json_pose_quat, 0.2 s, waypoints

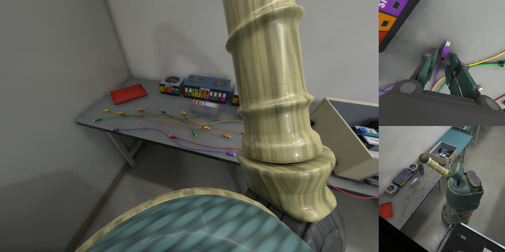R 482 -592 25, 0 -3 -100, -98 21 0, 29. Base. Head -27 46. Camera 122 -37 527, 62 -31 -72, -45 -89 0
{"arm": {"position": [0.482, -0.592, 0.025], "rotation": [0.010, 0.627, -0.779, 0.009], "gripper": 0.029}, "base": [0.000, 0.000, 0.000], "head": [-0.469, 0.810]}

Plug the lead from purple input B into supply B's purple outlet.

{"arm": {"position": [0.481, -0.592, 0.025], "gripper": 0.000}, "head": [-0.466, 0.810]}
